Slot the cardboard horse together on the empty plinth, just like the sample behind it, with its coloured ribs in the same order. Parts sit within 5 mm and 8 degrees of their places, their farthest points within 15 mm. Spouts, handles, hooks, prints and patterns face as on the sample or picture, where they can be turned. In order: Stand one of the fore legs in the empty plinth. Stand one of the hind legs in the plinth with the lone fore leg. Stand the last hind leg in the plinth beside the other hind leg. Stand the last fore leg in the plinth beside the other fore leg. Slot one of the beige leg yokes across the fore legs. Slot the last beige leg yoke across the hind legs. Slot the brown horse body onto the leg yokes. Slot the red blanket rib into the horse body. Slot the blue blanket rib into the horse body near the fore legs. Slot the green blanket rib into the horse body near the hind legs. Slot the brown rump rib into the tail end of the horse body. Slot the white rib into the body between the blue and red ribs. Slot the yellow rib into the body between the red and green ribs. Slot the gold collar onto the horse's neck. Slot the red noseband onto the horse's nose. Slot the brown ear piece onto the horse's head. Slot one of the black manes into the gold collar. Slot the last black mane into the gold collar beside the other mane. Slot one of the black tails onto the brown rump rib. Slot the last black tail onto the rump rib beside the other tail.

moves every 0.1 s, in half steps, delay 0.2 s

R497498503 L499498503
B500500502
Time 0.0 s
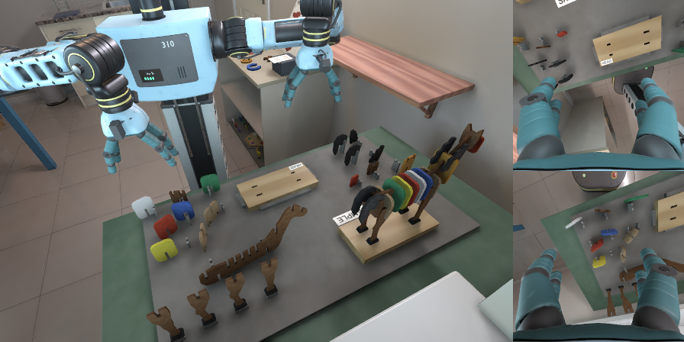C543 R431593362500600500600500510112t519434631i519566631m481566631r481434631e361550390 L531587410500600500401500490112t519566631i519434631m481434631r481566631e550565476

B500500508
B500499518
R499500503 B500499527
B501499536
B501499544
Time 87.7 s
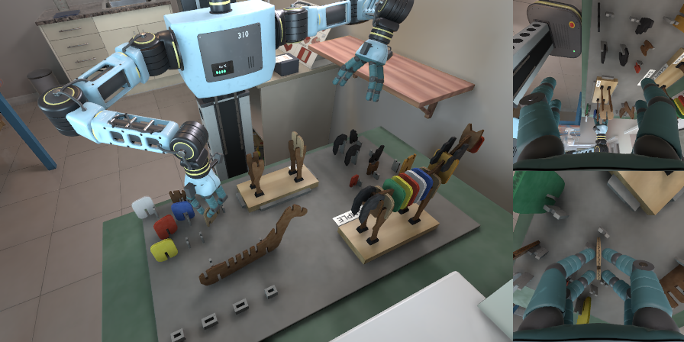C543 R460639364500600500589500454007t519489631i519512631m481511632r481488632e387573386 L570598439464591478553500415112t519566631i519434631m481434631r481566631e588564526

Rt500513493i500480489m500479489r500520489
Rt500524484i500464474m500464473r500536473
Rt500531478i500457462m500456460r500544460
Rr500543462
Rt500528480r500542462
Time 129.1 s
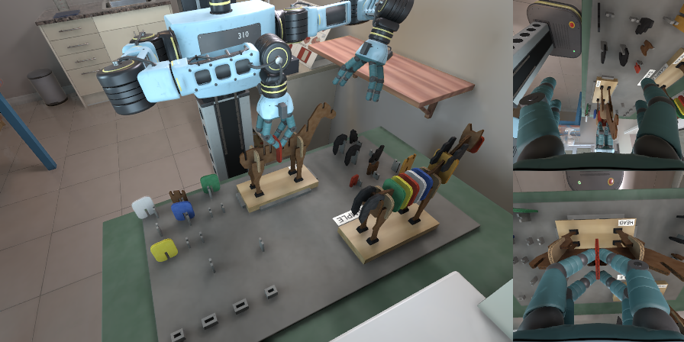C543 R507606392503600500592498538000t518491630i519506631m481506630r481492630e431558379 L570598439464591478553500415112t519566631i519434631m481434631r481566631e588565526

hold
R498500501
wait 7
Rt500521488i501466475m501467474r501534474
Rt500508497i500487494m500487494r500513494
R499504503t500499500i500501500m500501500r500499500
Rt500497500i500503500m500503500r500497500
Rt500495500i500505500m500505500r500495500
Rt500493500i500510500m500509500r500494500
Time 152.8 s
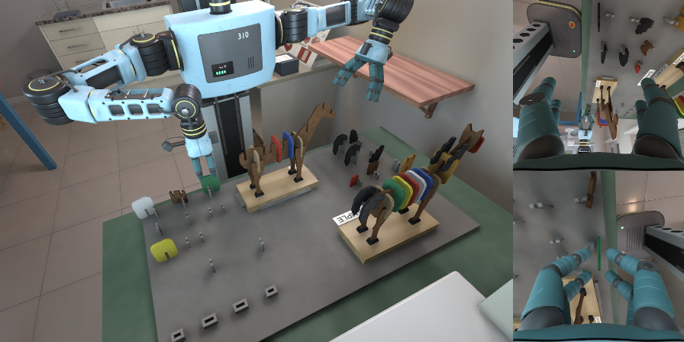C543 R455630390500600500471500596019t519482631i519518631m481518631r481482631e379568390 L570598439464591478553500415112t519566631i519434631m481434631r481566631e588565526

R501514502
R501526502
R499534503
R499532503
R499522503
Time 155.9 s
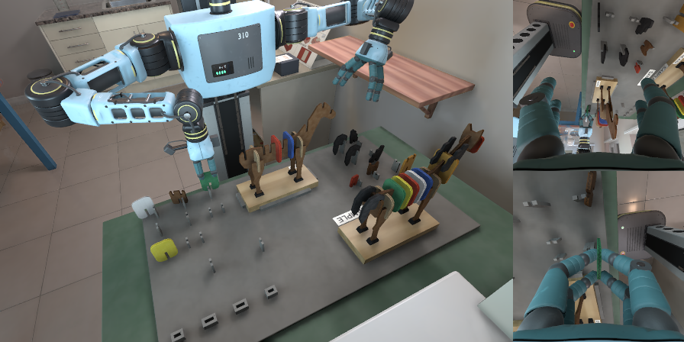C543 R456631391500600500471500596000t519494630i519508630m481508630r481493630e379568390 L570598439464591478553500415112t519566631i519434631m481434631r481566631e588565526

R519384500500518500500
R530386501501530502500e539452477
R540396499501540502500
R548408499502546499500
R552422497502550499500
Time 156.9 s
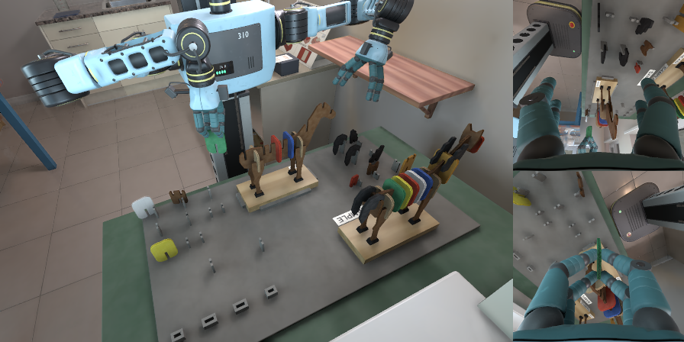C543 R468595390500600501512499599000t519494630i519508630m481508630r481493630e393554384 L570598439464591478553500415112t519566631i519434631m481434631r481566631e588565526

R554466499499554498500e556468492
R552468497499554498500t500527481i500458462
R552470497499554498500
R552472497499552498500
R552474497501552497500
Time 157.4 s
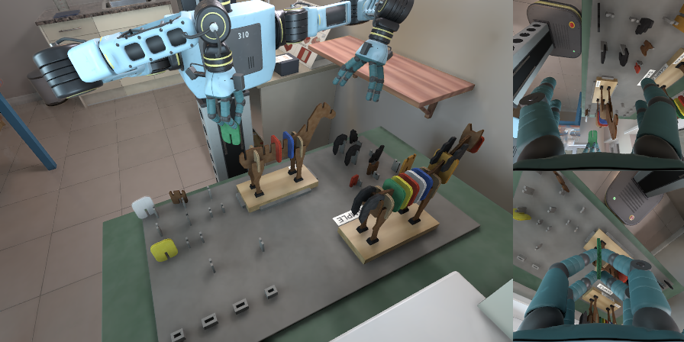C543 R479588389500600500546500589000t519494630i519508630m481508630r481493630e404548381 L570598439464591478553500415112t519566631i519434631m481434631r481566631e588565526

R554478497501552497500
R554484497499552498500
R552490497499552498500
R550504498499552498500e548482505
R546520497499548498500e541492503
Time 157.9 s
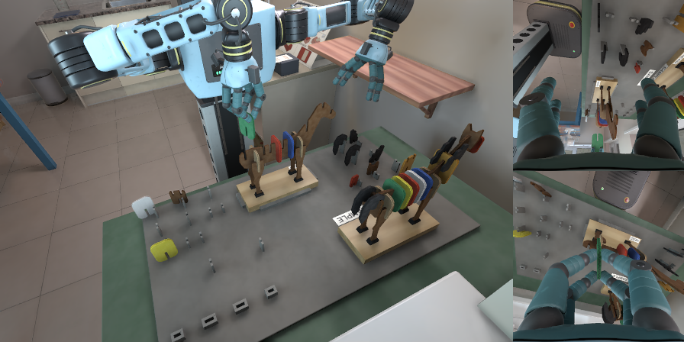C543 R490583388501600501574499567000t519494630i519508630m481508630r481493630e415544381 L570598439464591478553500415112t519566631i519434631m481434631r481566631e588565526

R534534499499536498500
R521540499499522498500
R507532502
hold
hold
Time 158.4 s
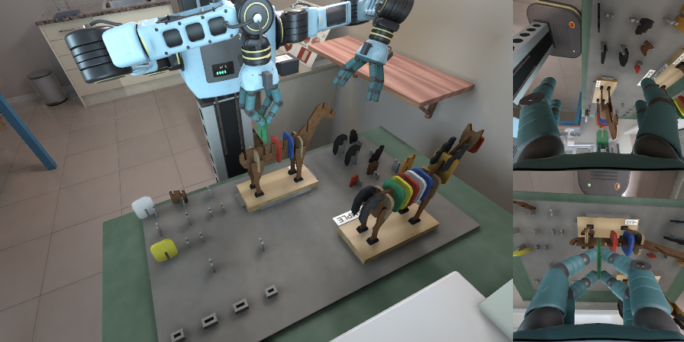C543 R499587388501600500590499543000t519494630i519508630m481508630r481493630e422543381 L570598439464591478553500415112t519566631i519434631m481434631r481566631e588565526

hold
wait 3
R496498499
hold
Rt499527482
hold
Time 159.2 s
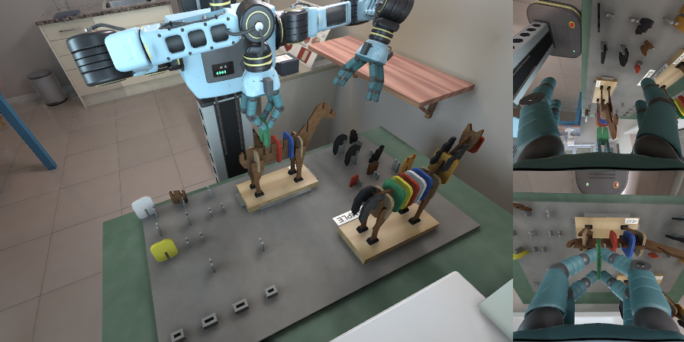C543 R499589388502600500591498542000t519494630i519508630m481508630r481493630e422544381 L570598439464591478553500415112t519566631i519434631m481434631r481566631e588565526

hold
R494504500500502500500
R492506501
R492506501
hold
hold
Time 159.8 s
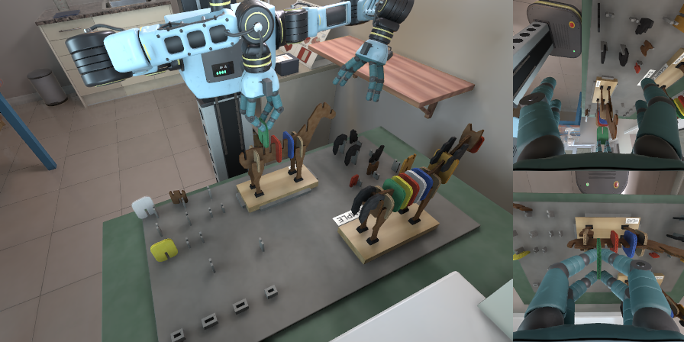C543 R498590388502600500591498541000t518494630i519508630m481508630r481493630e422544381 L570598439464591478553500415112t519566631i519434631m481434631r481566631e588565526

hold
R497502503
R495504504
R495510504499502498500
R494512502
R496514501
R496514501
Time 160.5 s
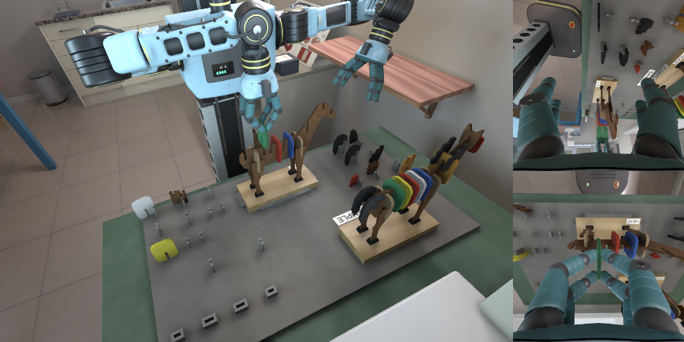C543 R498591388502600500591498541000t518494630i519508630m481508630r481493630e421545381 L570598439464591478553500415112t519566631i519434631m481434631r481566631e588565526

R498514501
R496516501
R498516501
R496518501
R498518501
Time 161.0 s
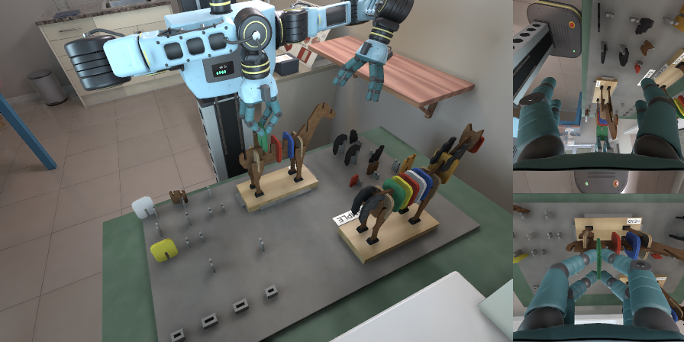C543 R498593388502600500591498540000t518494630i519508630m481508630r481493630e421546380 L570598439464591478553500415112t519566631i519434631m481434631r481566631e588565526

R496518501t500526483m500459464
R498518501
R496520501
R496520501
R496520501
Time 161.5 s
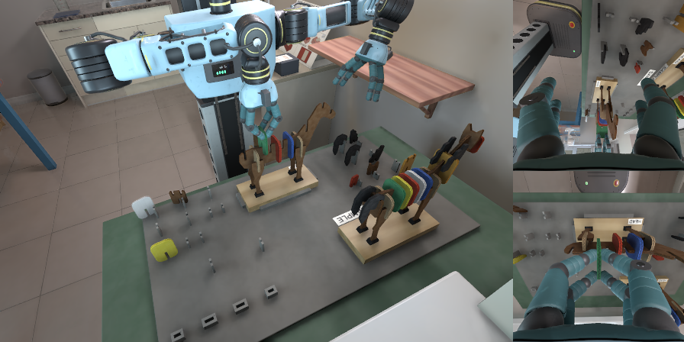C543 R498596388502600500591498541000t518494630i519508630m481508630r481493630e421547380 L570598439464591478553500415112t519566631i519434631m481434631r481566631e588565526

R496518501
R498518501
R498518501
R498518501
R496518501
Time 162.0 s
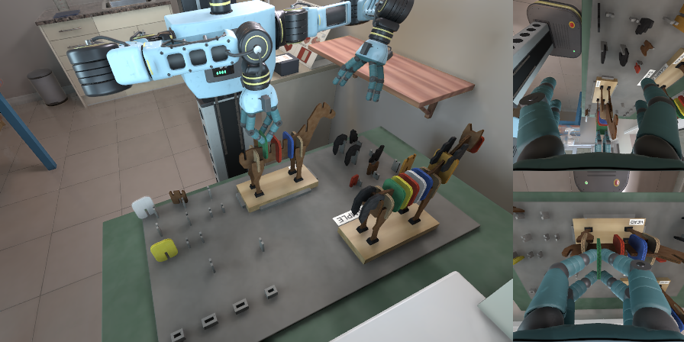C543 R498600388502600500591498541000t519494630i519508630m481508630r481493630e420549379 L570598439464591478553500415112t519566631i519434631m481434631r481566631e588565526

R496524501
R496526499e499506498
R497520499e502502499
R496518501
R496518501
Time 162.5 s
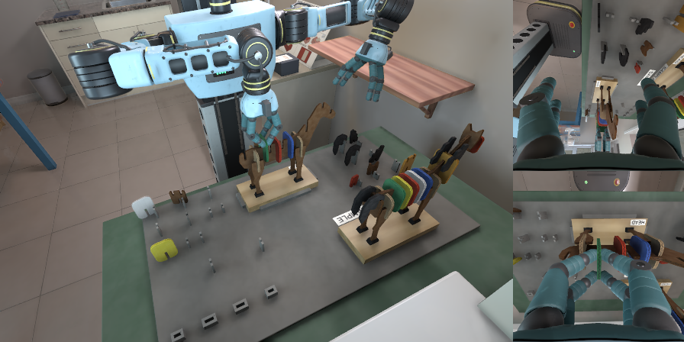C543 R498603388503600500591498541000t519494630i519508630m481508630r481493630e421550379 L570598439464591478553500415112t519566631i519434631m481434631r481566631e588565526

R496518501
R496520501
R496520501
R496518501
R498518501
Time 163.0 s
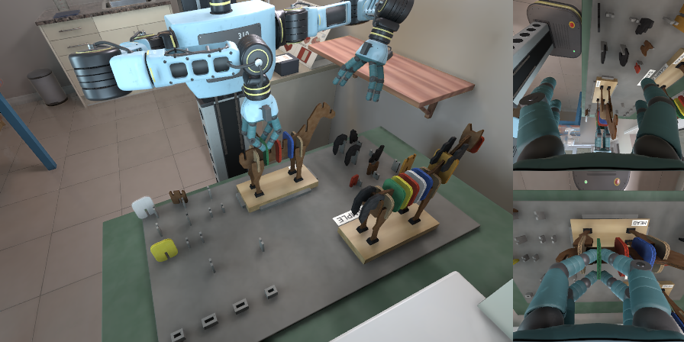C543 R498606388503600500591498541000t519494630i519508630m481508630r481493630e420551379 L570598439464591478553500415112t519566631i519434631m481434631r481566631e588565526

R496516501
hold
R498512501
R497510499t500528480i500459465m500460465
R497506499
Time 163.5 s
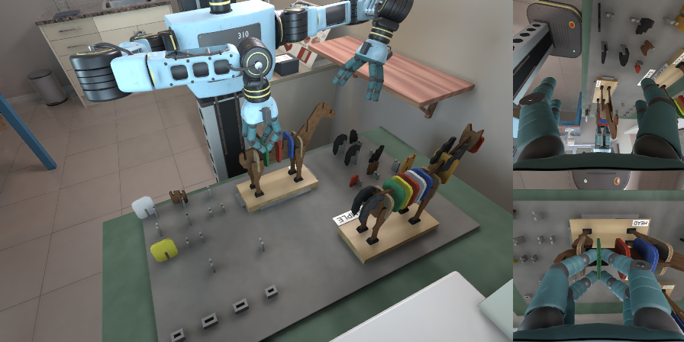C543 R498607388503600499591498541000t519494630i519508630m481508630r481493630e420551379 L570598439464591478553500415112t519566631i519434631m481434631r481566631e588565526

R496504501
R496504501
hold
hold
R498500501
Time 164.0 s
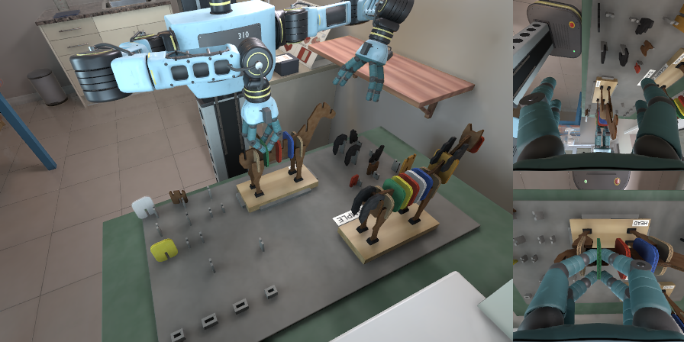C543 R498607388503600500591498541000t519494629i519508630m481508630r481493630e421551379 L570598439464591478553500415112t519566631i519434631m481434631r481566631e588565526

hold
hold
R496500501
R498500501
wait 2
R496500501
Rt500522486i500466475m500467475r500533475
R496502501t500508496i500487494m500487494r500513494
R496504501t500499500i500501500m500501500r500499500
Rt500497500i500503500m500503500r500497500
Rt500496500i500504500m500504500r500496500
hold
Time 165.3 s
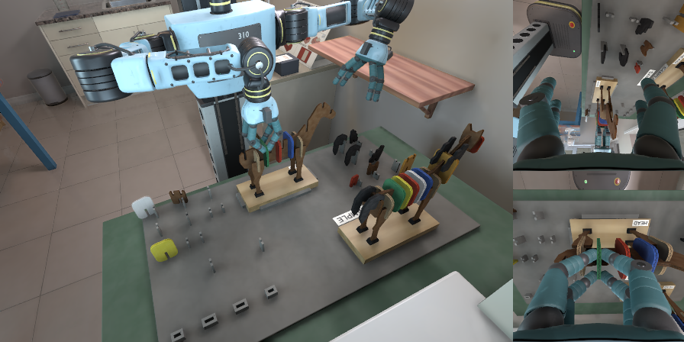C543 R498607388502600500591498541001t519493630i519509631m481509630r481492630e421551379 L570598439464591478553500415112t519566631i519434631m481434631r481566631e588565526

hold
Rt500498500r500498500
Rt500497501i500501500m500502500r500497500
Ri500502500
Rt500498501m500502501r500498501
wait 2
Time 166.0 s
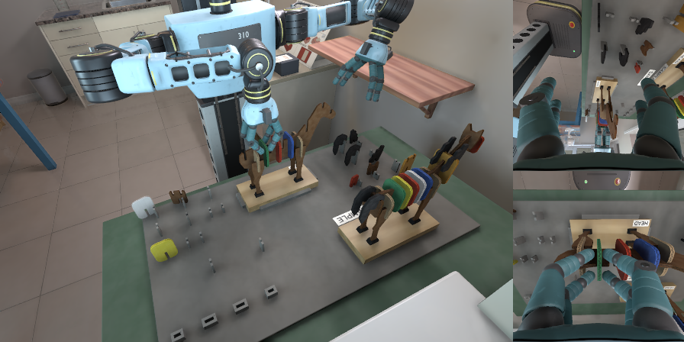C543 R498607388502600500591498541012t519486631i519514631m481514630r481486630e421552379 L570598439464591478553500415112t519566631i519434631m481434631r481566631e588565526

R496484501t500499500
R494464502500498500500
R487436500500494500500
R474418498500488500500
R452428495500476500500
R429456494500464500500t500497501i500503501m500503500r500497500
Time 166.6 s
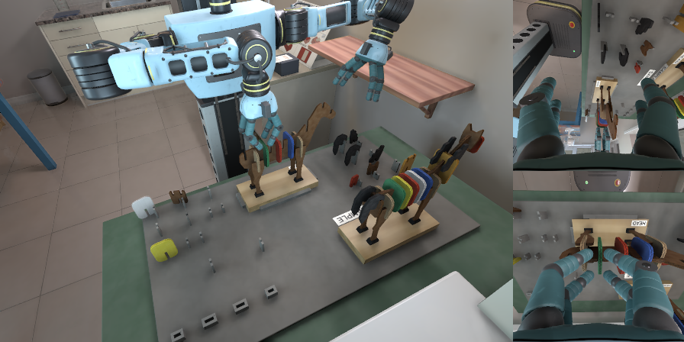C543 R497601388502600500591498542014t519485631i519515631m481515631r481485631e420550379 L570598439464591478553500415112t519566631i519434631m481434631r481566631e588565526

R413494491501454502500t500497501e420510506
R404526490501450502500t500497500e410522509
R402550491501450502500
R400564491501450502500i500501500
R400570491499448503500
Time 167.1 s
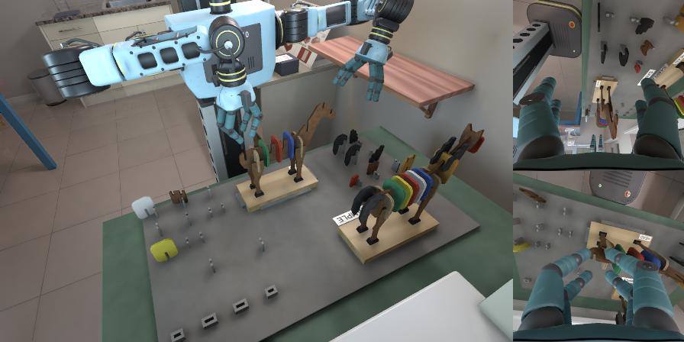C543 R483597386502600500577498564019t519482631i519517631m481518631r481483631e408549380 L570598439464591478553500415112t519566631i519434631m481434631r481566631e588565526

R398572492499448503500
R398574492499448503500
R398574492499448503500
R400574491499448503500
R401574493499448503500
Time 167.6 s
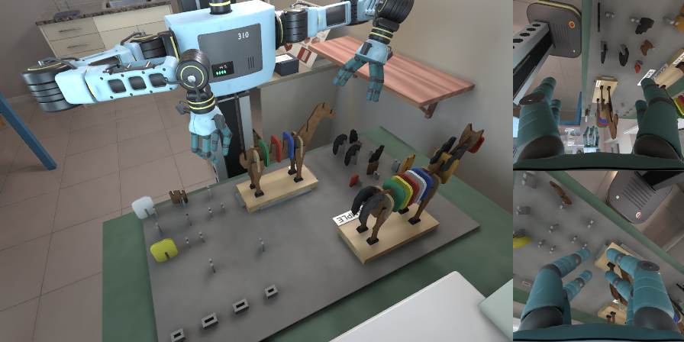C543 R464610384502600500551499586020t519482631i519518631m481518631r481482631e389558385 L570598439464591478553500415112t519566631i519434631m481434631r481566631e588565526

R401574493499448503500
R401572493499450503500
R404570492499450503500
R409566493499454503500
R424556494499460503500
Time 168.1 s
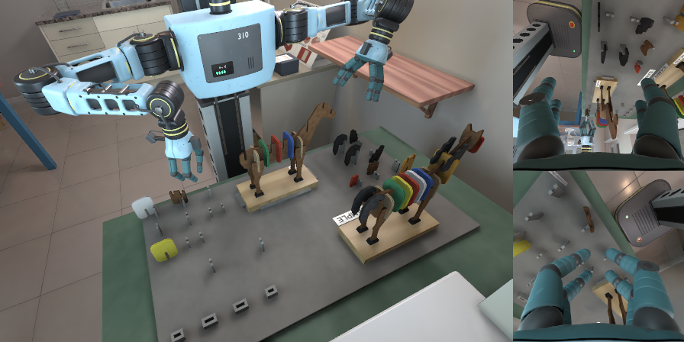C543 R445625382501600500519500598020t519482631i519518631m481518631r481482631e372565397 L570598439464591478553500415112t519566631i519434631m481434631r481566631e588565526

R442542496500470500500
R463526498500482500500
hold
hold
hold
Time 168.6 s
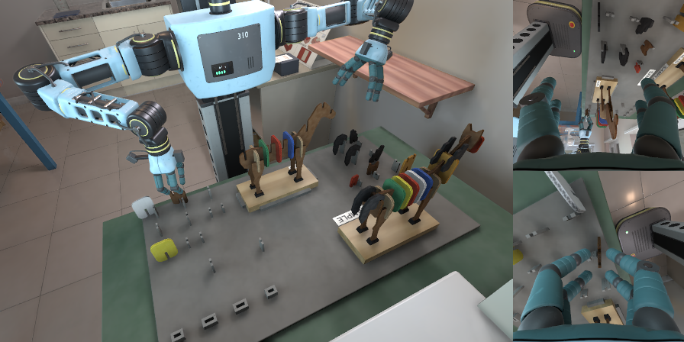C543 R433634380500600500496500600020t519482631i519518631m481518631r481482631e362567407 L570598439464591478553500415112t519566631i519434631m481434631r481566631e588565526

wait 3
R501498502
hold
R501498504
R501500502
R501500502
hold
hold
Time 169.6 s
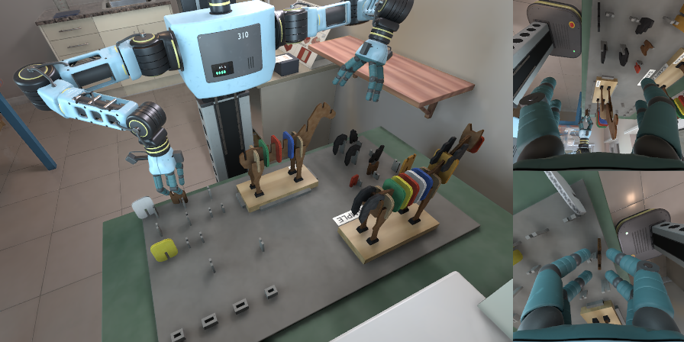C543 R433635381500600500496500600020t519482631i519518631m481518631r481482631e362567408 L570598439464591478553500415112t519566631i519434631m481434631r481566631e588565526

R499514503
R497526505498498501500
R497534505
R497532503
R499522503
hold
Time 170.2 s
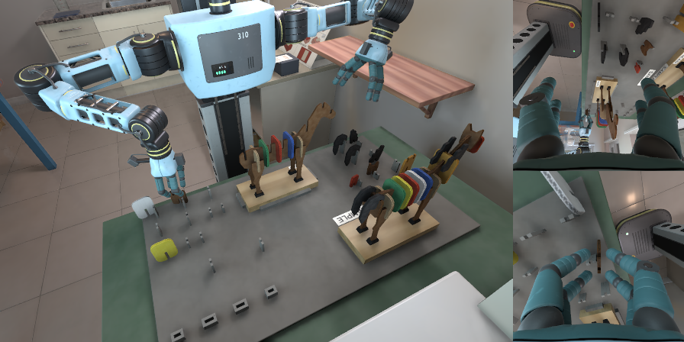C543 R432638381500600500495500600020t519482631i519518631m481518631r481482631e362568407 L570598439464591478553500415112t519566631i519434631m481434631r481566631e588565526

hold
Rt500505500i500494500m500494500r500506500
hold
Rt500505500i500494500
Rt500505500i500494500m500494500r500506500
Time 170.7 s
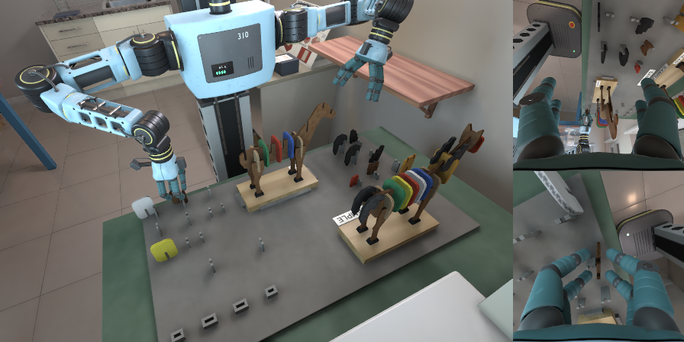C543 R432641381500600499495500600019t519482631i519518631m481517631r481483631e363568407 L570598439464591478553500415112t519566631i519434631m481434631r481566631e588565526

Rt500505500i500494500m500494500r500506500
Rt500505500i500494500m500494500r500506500
Rt500505500i500494500m500499500r500501500
Rt500506497i500489495m500489495r500511495
Rt500518490i500472482m500471482r500529482
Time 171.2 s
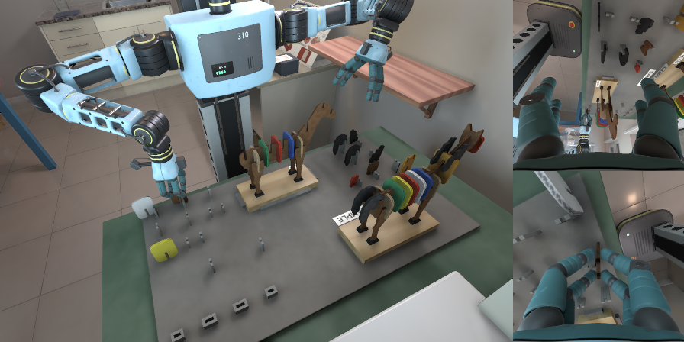C543 R432641381500600499495501600003t519490631i519509632m481510632r481491632e363568407 L570598439464591478553500415112t519566631i519434631m481434631r481566631e588565526

Rt500528481i500459465m500459466r500541466
Rt500530478i500458461m500457461r500543461
Rt500529480r500542462
Rt500528480m500458462
hold
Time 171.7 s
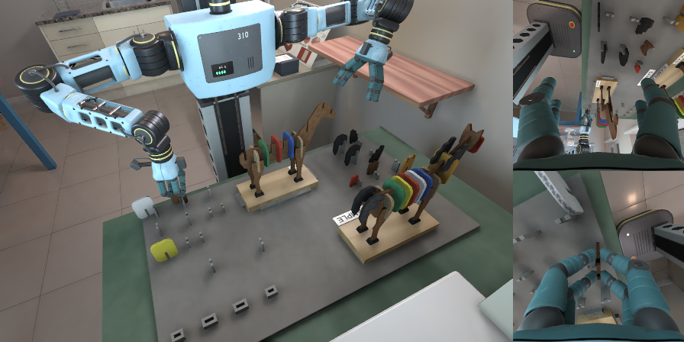C543 R432641381500600499495501600000t519492630i519507631m481508631r481493631e363568407 L570598439464591478553500415112t519566631i519434631m481434631r481566631e588565526

hold
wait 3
R498484501
R498466501
R500438500
R503416501500502500500
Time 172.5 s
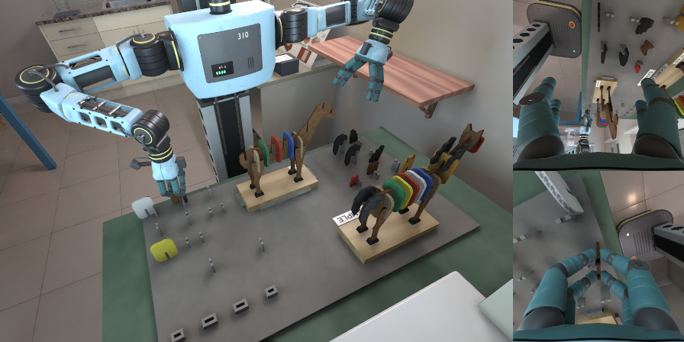C543 R432640381500600499495500600000t519492630i519507631m481508631r481493631e363568407 L570598439464591478553500415112t519566631i519434631m481434631r481566631e588565526

R509400501500508500500
R522394501502516499500
R539400504502526499500e526476464 Le500502500
R556412504502538499500e542474448
R569430504502546499500e553470438
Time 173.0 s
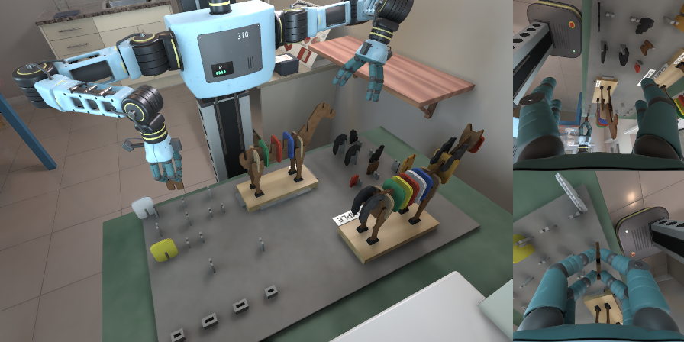C543 R434623381500600499499501600000t519492630i519507631m481508631r481493631e362566408 L570598439464591478553500415112t519566631i519434631m481434631r481566631e588565526

R575444502502550499500e561472435 Le502500499
R577454504502550499500
R575458504502550499500
R576460506501550497500
R575458504501552497500
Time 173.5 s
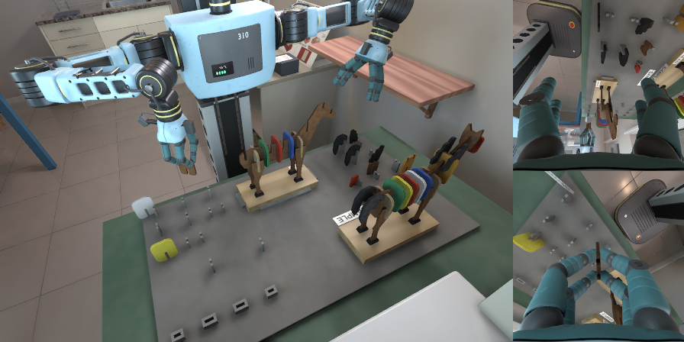C543 R448610381500600500530500596000t519492630i519507631m481508631r481493631e372561397 L570598439464591478553500415112t519566631i519434631m481434631r481566631e588565525

R577458504501552497500
R577460504501552497500
R577460504501552497500
R575460504501552497500
R575460504501552496500
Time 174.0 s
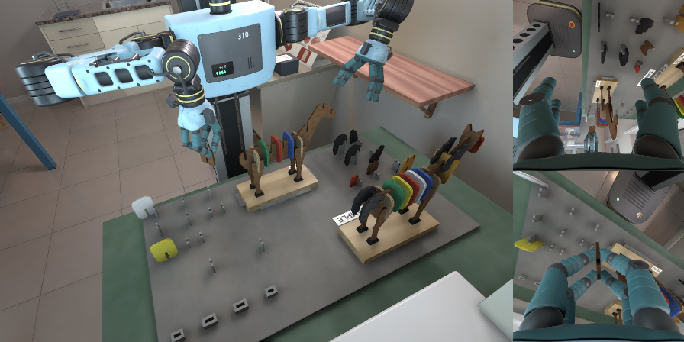C543 R463602382501600501560499580000t519492630i519507631m481508631r481493631e385556387 L570598439464591478553500415112t519566631i519434631m481434631r481566631e588565526

R575460504499550496500
R575462504499550496500e572470482
R573466503499550498500t500527482i500458461e571468487
R563478504499542498500e560474490
R547494503501534497500
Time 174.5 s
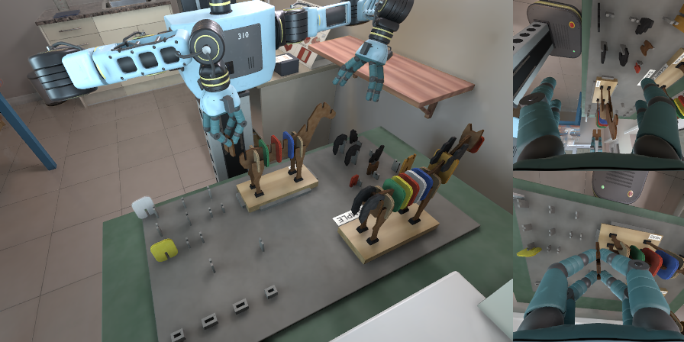C543 R478595382503600501584497555000t519492630i519507631m481508631r481493631e399551382 L570598439464591478553500415112t519566631i519434631m481434631r481566631e588565526

R528500503
R513502502499512498500
R503500501499504498500
hold
hold
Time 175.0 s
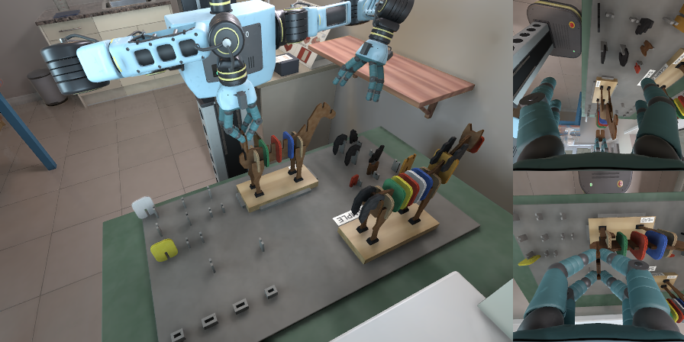C543 R486593383503600500592497538000t519492630i519507631m481507631r481493631e408547381 L570598439464591478553500415112t519566631i519434631m481434631r481566631e588565526

hold
hold
R496500501
hold
R496500499
hold
hold
R496498501
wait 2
R496502501
R496506501
R496512501
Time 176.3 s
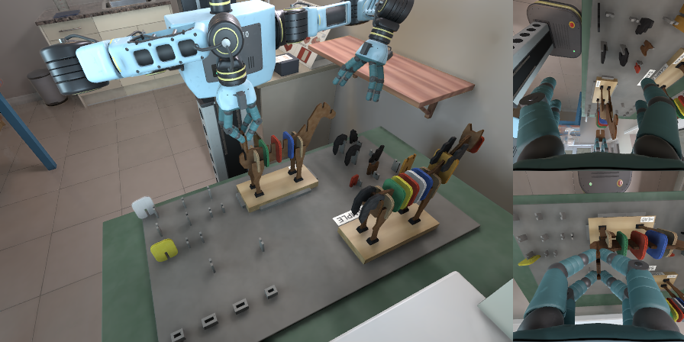C543 R486593383504600500592496538000t519492630i519507631m481507631r481493631e408547381 L570598439464591478553500415112t519566631i519434631m481434631r481566631e588565526

R496514501500498500500
R496514501
R496514501
R496514501
R496514501
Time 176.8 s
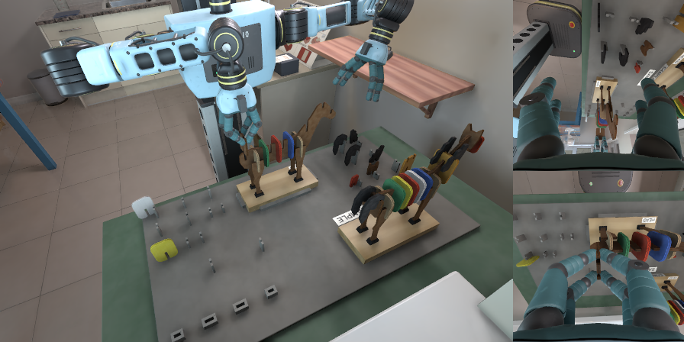C543 R486596383504600500592497539000t519492630i519507631m481507631r481493631e408548380 L570598439464591478553500415112t519566631i519434631m481434631r481566631e588565526

R498514501
R498516501
R498516501i500458460
R496518501
R497516503
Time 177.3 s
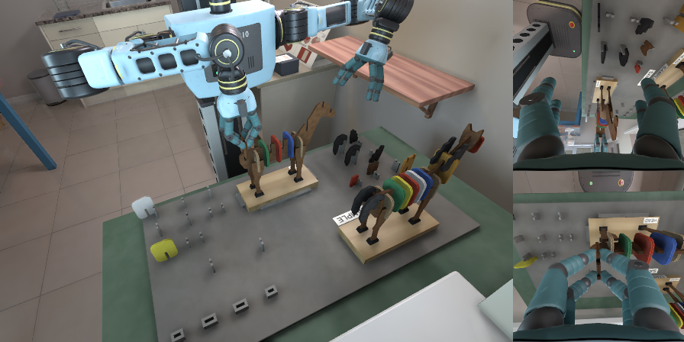C543 R486598383504600500592497539000t519492630i519507631m481508631r481493631e408550380 L570598439464591478553500415112t519566631i519434631m481434631r481566631e588565526

R497518503
R499516503
R498518501
R498516501
R498518501
